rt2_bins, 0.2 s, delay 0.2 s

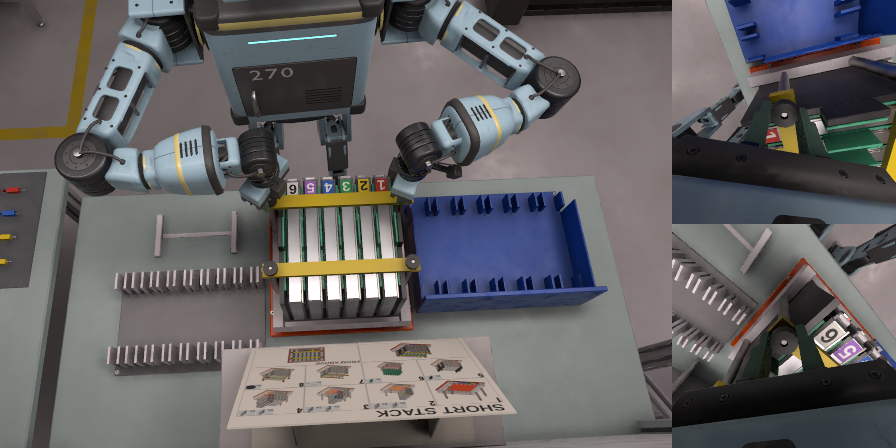R 318 -88 1024, 1 0 -100, -78 62 -1, 31. L 337 215 1027, 0 0 -100, 87 -49 -1, 31. Base. Camera 821 -8 2119, -36 5 -93, 12 99 1

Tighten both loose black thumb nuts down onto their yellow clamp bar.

0 128 128 128 127 128 56 207 128 128 128 128 129 43 207 128 128 128
